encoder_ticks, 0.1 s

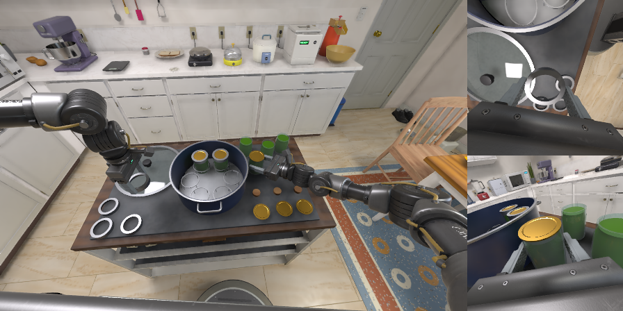R joints 55 34 -94 78 11 13 -117, 642 -77 94, 50 84 -22, 86 -52 0, 69. L joints 106 51 -117 117 -73 3 65, 457 357 181, 0 0 -100, -100 -2 0, 72. Torso joints 809. Camera 131 5 684, 68 3 -73, 4 -100 0
2678,2434,975,2940,2170,2192,717,69,3257,2630,720,3375,1216,2079,2786,72,809

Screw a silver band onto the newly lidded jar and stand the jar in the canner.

2716,2504,965,3079,2182,2085,739,59,3287,2564,717,3384,1226,2111,2955,63,810
